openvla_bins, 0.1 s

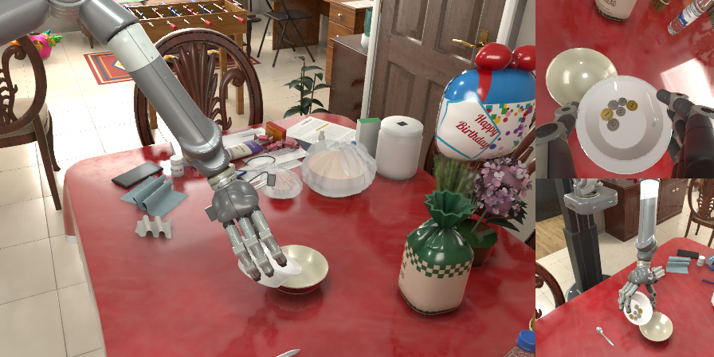R -5 164 1103, 48 86 15, 2 15 -99, 143, tips 0 -85 176, 30 61 178, 0 81 178, -30 62 179. Camera 839, 1 -86 -51

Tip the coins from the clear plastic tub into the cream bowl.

128 128 128 128 127 128 214 128 128 128 128 128 128 128 128 128 128 128 128
